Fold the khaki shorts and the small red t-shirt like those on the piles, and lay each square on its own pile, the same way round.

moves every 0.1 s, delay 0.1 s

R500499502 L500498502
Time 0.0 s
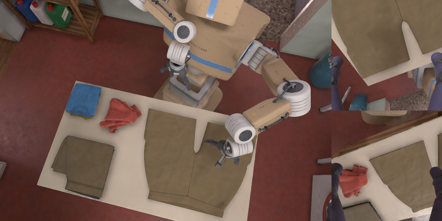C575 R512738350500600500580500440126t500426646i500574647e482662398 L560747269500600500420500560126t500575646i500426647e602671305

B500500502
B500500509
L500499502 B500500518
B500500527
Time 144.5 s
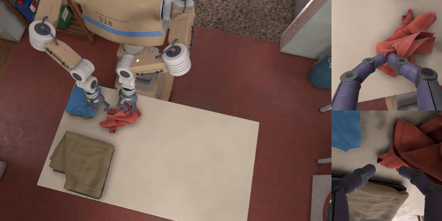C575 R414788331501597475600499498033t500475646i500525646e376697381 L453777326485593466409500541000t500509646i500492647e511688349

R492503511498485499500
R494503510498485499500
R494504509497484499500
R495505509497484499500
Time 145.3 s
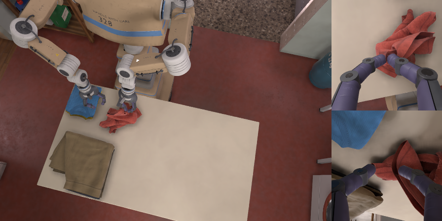C575 R410792337515595472591498541033t500475646i500525646e361698384 L453777326485593466409500541000t500509646i500492647e511688349

R498507506497484499500
R498507505498484499500
R499507505498484499500
R499508504497485499500
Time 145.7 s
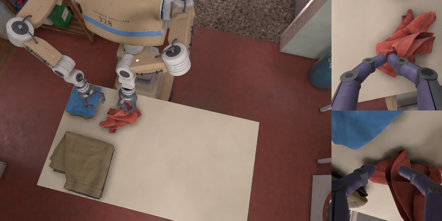C575 R409796339524593473579498562033t500475646i500525646e356699386 L453777326485593466409500541000t500509646i500492647e511688349

R499508503497485499500
R500508503498484499500
R501510502499484499500
R502512501499484500500
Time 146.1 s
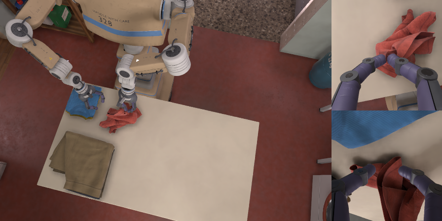C575 R409801340532592477559499580033t500475646i500525646e354703386 L453777326485593466409500541000t500509646i500492647e511688349

R504514501499485500500
R506516501500485500500e509518495
R507518500500484500500e511521496
R507519500500484500500e514520496
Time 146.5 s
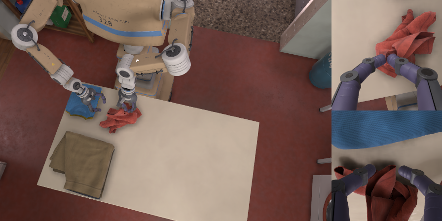C575 R412808340536592485539500592033t500475646i500525646e357709385 L453777326485593466409500541000t500509646i500492647e511688349

R506516499499487500500e513518497
R505512500499491500500e511515497
R503505501500495500500e507508499
Re504504499
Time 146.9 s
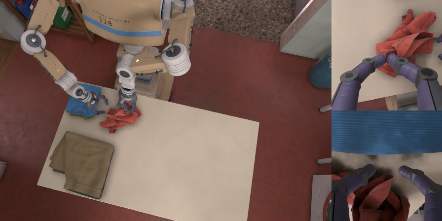C575 R414814340538592491524500597033t500475646i500525646e361715384 L453777326485593466409500541000t500509646i500492647e511688349

hold
hold
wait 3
R501499500
hold
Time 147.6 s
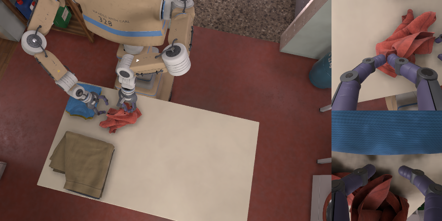C575 R414814340538592491524500597033t500475646i500525646e361715384 L453777326485593466409500541000t500509646i500492647e511688349

hold
hold
R501500500t500492500i500507500
R503502498
R505503498
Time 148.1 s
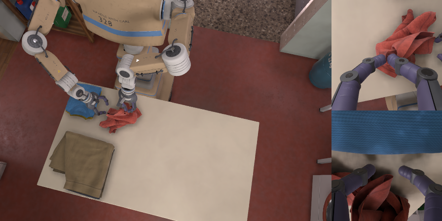C575 R414815339538592491524500597040t500471646i500528646e362716383 L453777326485593466409500541000t500509646i500492647e511688349

R508502498
R509500498
R510499499
R511499499
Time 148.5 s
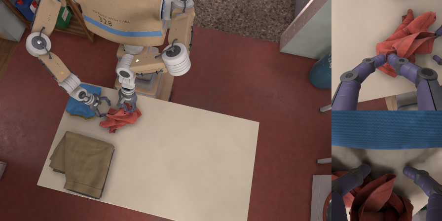C575 R418816338538592491524500597048t500467646i500532646e366717383 L453777326485593466409500541000t500509646i500492647e511688349

R512499499
R510499499
R507499500
R505499500t500499500
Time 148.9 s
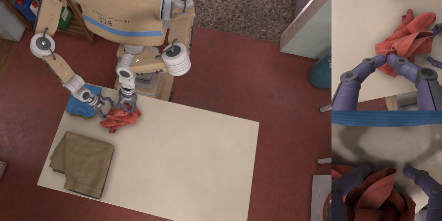C575 R422816337538592491524500597048t500468646i500532646e370718382 L453777326485593466409500541000t500509646i500492647e511688349

hold
hold
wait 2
Rt500505500i500495500
hold
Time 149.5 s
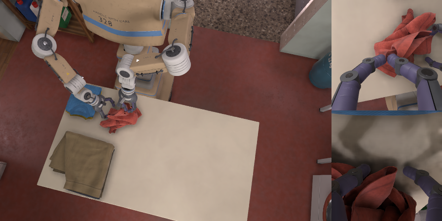C575 R423816336538592491524500597047t500468646i500531646e370718382 L453777326485593466409500541000t500509646i500492647e511688349

Rt500505500
Rt500505500i500496500
Rt500505500i500496500
R500499502t500505500i500496500
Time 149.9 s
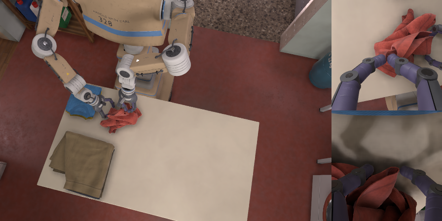C575 R423816336538592490524500597037t500473646i500527646e370718382 L453777326485593466409500541000t500509646i500492647e511688349

Rt500505500i500496500
Rt500505500i500496500
Rt500505500i500496500
Rt500505500i500496500
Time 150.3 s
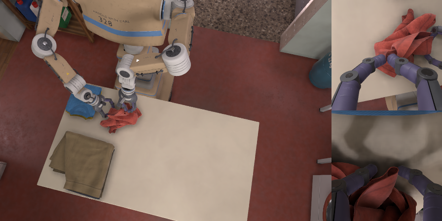C575 R423816336538592490524500597025t500479646i500521646e370718382 L453777326485593466409500541000t500509646i500492647e511688349

Rt500505500i500496500
Rt500506500i500496500
Rt500506500i500496501
Rt500506500i500496501
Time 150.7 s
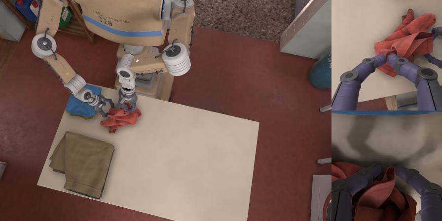C575 R423816336538592490524500597015t500485646i500517647e370718382 L453777326485593466409500541000t500509646i500492647e511688349

Rt500506500i500495500
Rt500506500i500494500
Rt500506500i500494500
Rt500506500i500494500
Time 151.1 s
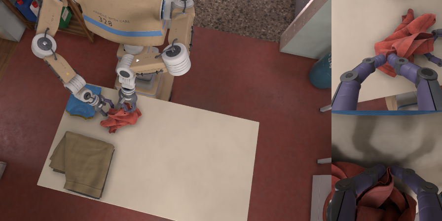C575 R423816336538592490524500597004t500491647i500512647e370718382 L453777326485593466409500541000t500509646i500492647e511688349

Rt500506499i500494499
Rt500507499i500493499
Rt500506499i500492499
Rt500509496i500488495
Rt500521488i500470483
Rt500531479i500457469
Rt500534477i500454465
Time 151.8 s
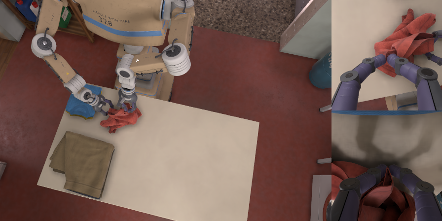C575 R423816336538592491524500597000t500495647i500510648e370718382 L453777326485593466409500541000t500509646i500492647e511688349

Rt500533478i500455466
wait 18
R500498501
hold
hold
R500499502
hold
Rt500525483i500462474
R500500501t500503494i500487490
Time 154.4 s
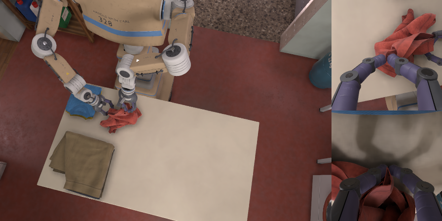C575 R423816336538592491524500597000t500494647i500510648e370718382 L453777326485593466409500541000t500509646i500492647e511688349

Rt500483498i500514498
Rt500479500i500522500
Rt500474501i500525501
Rt500487501i500514501
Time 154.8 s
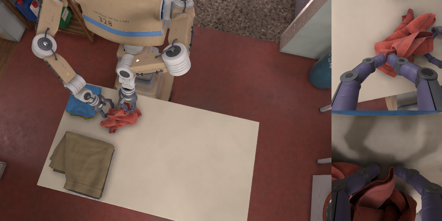C575 R423816336538592491524500597036t500474646i500526646e370718382 L453777326485593466409500541000t500509646i500492647e511688349

Rt500493500i500505500
Rt500500501
Rt500501500
R500498501t500505499i500494499
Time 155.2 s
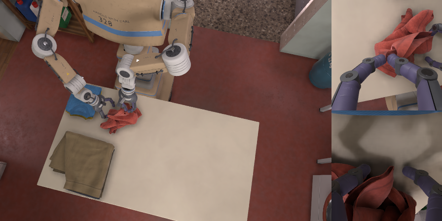C575 R423816336538592491524500597046t500468646i500531646e370718382 L453777326485593466409500541000t500509646i500492647e511688349

R500498501t500501500i500499501
hold
R500497501i500502501
R500497500i500501500
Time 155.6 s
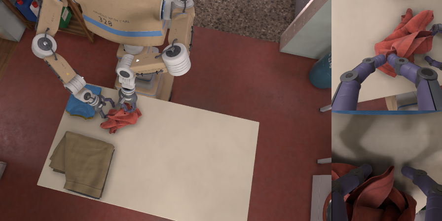C575 R423816336538592491524500597044t500469646i500530647e370718382 L453777326485593466409500541000t500509646i500492647e511688349

R500497500
R500496500
R499496500
R499496499
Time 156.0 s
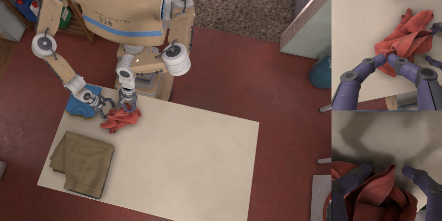C575 R423815335538592491524500597044t500469646i500530647e370718382 L453777326485593466409500541000t500509646i500492647e511688349

R499496499
R500496500
hold
hold
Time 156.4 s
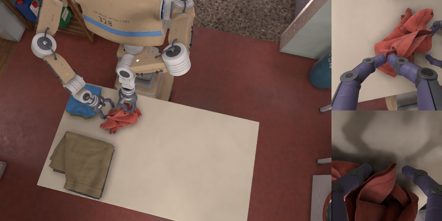C575 R423814335538592491524500597044t500469646i500530647e371717382 L453777326485593466409500541000t500509646i500492647e511688349

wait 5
R500498500t500505500i500494500
R499498499
R499498499t500505500
R500498500t500505500i500494500
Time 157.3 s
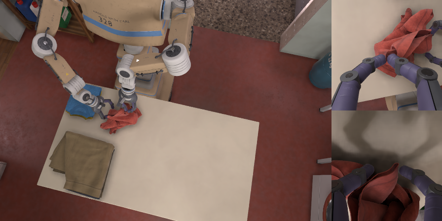C575 R422814334538592491524500597035t500474646i500526647e371717382 L453777326485593466409500541000t500509646i500492647e511688349

R500498500t500505500i500494500
R500498499t500505500i500494500
Rt500505500i500494500
R499498500t500505500i500494500
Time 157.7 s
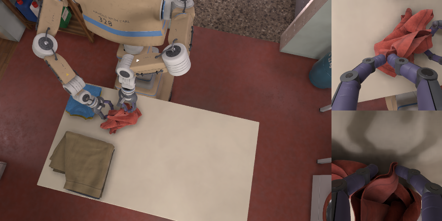C575 R422813333538592491524500597021t500480646i500519647e372717381 L453777326485593466409500541000t500509646i500492647e511688349

Rt500505500i500494500
Rt500505500i500494500
R500498501t500505500i500494500
Rt500505500i500494500
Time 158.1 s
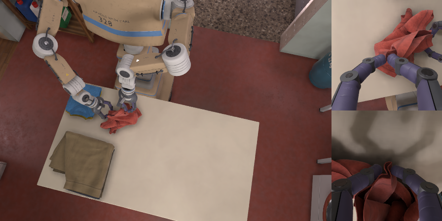C575 R422813333538592491524500597010t500486646i500513647e372717381 L453777326485593466409500541000t500509646i500492647e511688349

Rt500505500i500494500
Rt500505500i500494500
Rt500505500i500494500
Rt500506499i500492499
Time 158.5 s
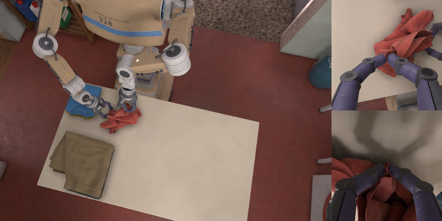C575 R422813333538592491524500597000t500491647i500508649e372717381 L453777326485593466409500541000t500509646i500492647e511688349

Rt500507499
Rt500510496i500486494
Rt500522488i500469481
Rt500532480i500456467
Rt500534478i500453463
hold
R499498502
R497493502500500502500
R494487502500500503500 L501498500
R492480502501500504500 L502497500
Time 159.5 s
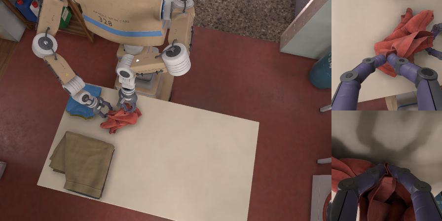C575 R421812333536593491524500597000t500492648i500507649e371715381 L453777326485593466409500541000t500509646i500492647e511688349

R490476503502500506500 L502497500
R490474503502500507500 L502496500
R490473503501500507500 L502495499
R490473503501500506500 L502495499
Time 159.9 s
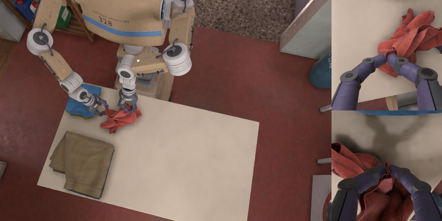C575 R417802333528596493525500597000t500492648i500507649e371705381 L454776325485593466409500541000t500509646i500492647e512687349

R490473503502500506500 L502494500
R492474503501500506500 L502493500
R493474503500500506500 L502493499500499500500
R493473503499501505500 L502492500
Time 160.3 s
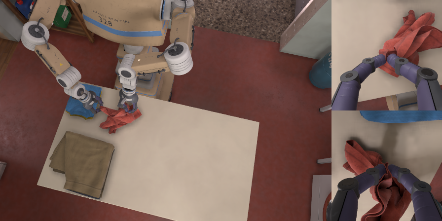C575 R413791334520598493525501597000t500492648i500507649e372696382 L454774324485593466409500541000t500509646i500492647e513686349

R493473503498501505500 L502491500500498500500
R492473503498500505500 L502489500501498499500
R492473504498500505500 L502487500
R493473504498500504500 L502485500500499500500
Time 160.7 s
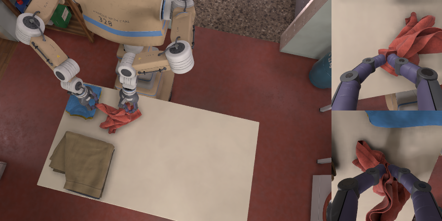C575 R410780335513599491525506597000t500492648i500507649e371687384 L455770324486593467408500539000t500509646i500492647e514684350

R494472503498500504500e504480506 L502484500500498500500
R494473503498501505500e507479507 L502484500
R494472503498501505500 L502482500501498500500
R495472503498500504500 L503480500
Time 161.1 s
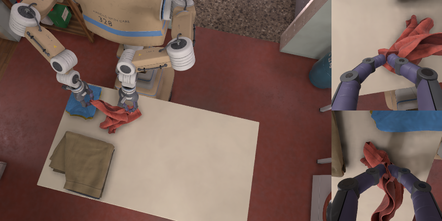C575 R407768335506599487525511596000t500492648i500507649e372677387 L456764323487593467407500537000t500509646i500492647e515680351

R495473503498500504500 L503479500500498499500
R495472502498500505500 L503479500e499485507
R496474503498501505500 L502479500501499500500e499482509
R497477503498501504500 L502481500501499500500e500485508
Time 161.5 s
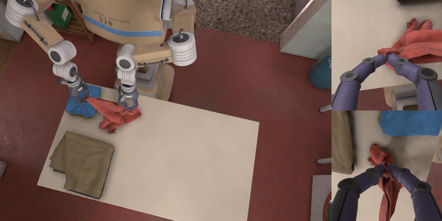C575 R404757336499599484525515596000t500492648i500507649e374670391 L458756322488594467406500534000t500509646i500492647e516673354

R498483503499500503500 L502485501
R498490502 L501491501
R499496501 L500496501500499500500
hold
